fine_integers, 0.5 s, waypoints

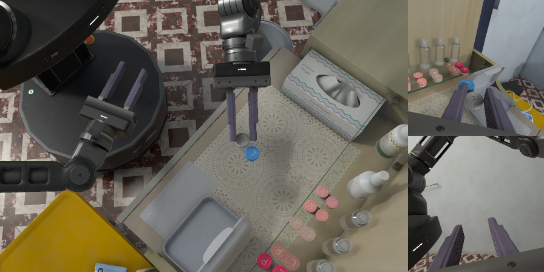R 395 -3 196, -33 95 0, 95 33 0, 42. L 689 27 238, 63 -68 -38, -73 -68 0, 29. Camera 796 -217 961, -22 25 -94, 76 65 0
39491,-341,19585,-9604,-13471,-9622,4187,68851,2716,23794,21037,-9094,14137,2860

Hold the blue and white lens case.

39486,-334,19587,-9606,-13472,-9622,4187,49488,4194,25024,16338,-13788,10962,2625
